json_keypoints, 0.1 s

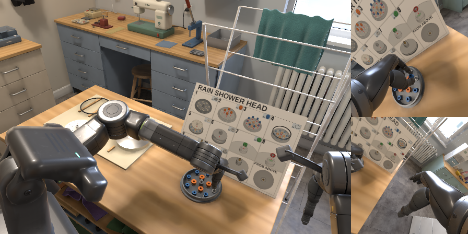R 557 -278 254, 0 0 -100, 97 24 0, 96, tips 15 -12 123, 21 106 124, 4 106 125, -13 107 122, -28 104 102. L 580 -8 56, -1 0 -100, -96 -28 1, 3, tips 15 -33 125, 15 -59 126, 7 -44 69, -10 -41 62, -21 -40 56. Base. Camera 61 -323 748, 57 58 -58, 73 -68 3
{"right": {"points": [557.6, -277.8, 373.7, 500.9, -291.4, 253.9, 613.6, -264.0, 253.6], "thumb": [14.9, -12.0, 123.1], "index": [21.1, 105.6, 124.2], "middle": [4.0, 106.3, 125.3], "ring": [-12.5, 106.7, 121.6], "little": [-28.1, 104.4, 102.2]}, "left": {"points": [580.9, -8.7, 176.2, 568.5, -11.6, 56.3, 590.9, -5.1, 56.2], "thumb": [15.2, -33.2, 124.8], "index": [15.5, -59.3, 126.5], "middle": [6.6, -43.9, 69.2], "ring": [-10.3, -41.0, 61.6], "little": [-21.5, -39.6, 55.9]}, "base": [0.0, 0.0, 0.000]}

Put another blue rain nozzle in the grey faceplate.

{"right": {"points": [557.3, -277.0, 374.6, 500.7, -290.7, 254.7, 613.4, -263.3, 254.5]}, "left": {"points": [580.5, -7.9, 164.3, 570.3, -10.7, 44.4, 589.5, -5.1, 44.3], "thumb": [15.7, -38.4, 123.6], "index": [16.8, -53.2, 124.5], "middle": [6.5, -43.9, 69.1], "ring": [-10.5, -41.2, 61.4], "little": [-21.1, -39.5, 56.2]}, "base": [-0.1, 0.0, 0.000]}
